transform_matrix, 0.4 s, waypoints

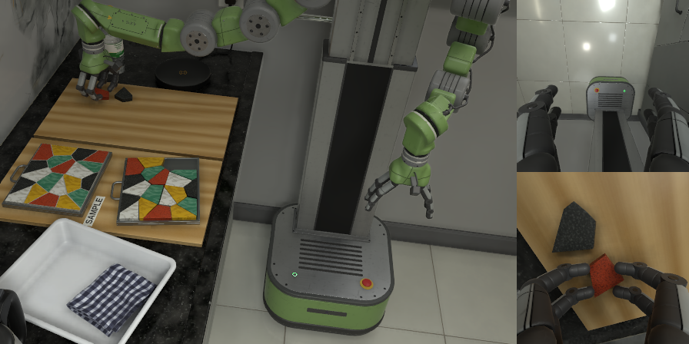R 50 -784 19, 0 0 -100, 94 -34 0, 30, tips 18 -24 130, 18 23 131, -18 21 130, -18 -20 130. L 380 77 26, 0 0 -100, 0 -100 0, 126, tips 18 74 147, 18 -74 147, -18 -74 147, -18 74 147. Base. Camera 1402 -227 978, -75 -4 -66, -11 99 7
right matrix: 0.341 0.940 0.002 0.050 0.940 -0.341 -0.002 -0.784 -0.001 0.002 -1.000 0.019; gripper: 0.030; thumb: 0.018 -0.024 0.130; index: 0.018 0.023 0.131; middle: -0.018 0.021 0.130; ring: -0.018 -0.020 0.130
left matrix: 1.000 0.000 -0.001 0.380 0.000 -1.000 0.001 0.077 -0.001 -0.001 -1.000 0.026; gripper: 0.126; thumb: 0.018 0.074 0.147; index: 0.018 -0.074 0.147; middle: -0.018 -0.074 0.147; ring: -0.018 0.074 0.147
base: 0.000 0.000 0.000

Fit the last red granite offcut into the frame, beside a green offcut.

right matrix: 0.341 0.940 0.002 0.050 0.940 -0.341 -0.002 -0.784 -0.001 0.002 -1.000 0.024; gripper: 0.015; thumb: 0.018 -0.021 0.130; index: 0.018 0.019 0.129; middle: -0.018 0.018 0.128; ring: -0.018 -0.017 0.128
left matrix: 1.000 0.000 -0.002 0.380 0.000 -1.000 0.002 0.077 -0.002 -0.002 -1.000 0.026
